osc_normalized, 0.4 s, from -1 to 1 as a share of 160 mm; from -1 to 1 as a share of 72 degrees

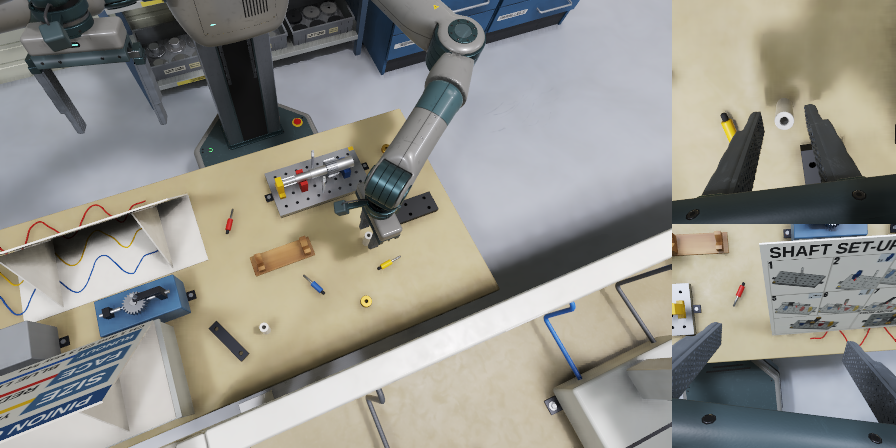R 427 -296 351, 23 -6 -97, -23 -97 0, 128. L 706 103 58, 0 0 -100, -100 3 0, 44. Camera 960 -148 942, -32 20 -93, 40 92 6

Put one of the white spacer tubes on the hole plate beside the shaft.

[0.000, 0.000, 0.000, 0.000, 0.000, 0.000, -1.00, -0.001, -0.001, -0.049, 0.000, 0.000, 0.000, 0.32]
